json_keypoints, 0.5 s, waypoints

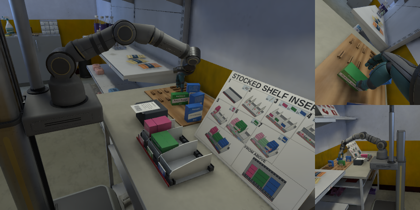R 596 -6 101, 0 -1 -100, 23 97 -1, 46, tips 13 10 105, 17 68 106, 3 69 105. Base. Camera 45 -867 495, 39 81 -44, 90 -43 3
{"arm": {"points": [595.2, -5.0, 220.8, 587.8, -38.3, 101.1, 603.3, 26.2, 100.6], "thumb": [12.6, 9.6, 104.6], "index": [17.5, 68.4, 105.6], "middle": [3.2, 68.7, 105.4]}, "base": [0.0, 0.0, 0.000]}

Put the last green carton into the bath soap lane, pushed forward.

{"arm": {"points": [592.2, -6.0, 193.6, 583.9, -37.8, 73.6, 599.9, 26.5, 73.7], "thumb": [12.7, 11.1, 104.7], "index": [17.4, 67.0, 105.6], "middle": [3.2, 67.2, 105.4]}}
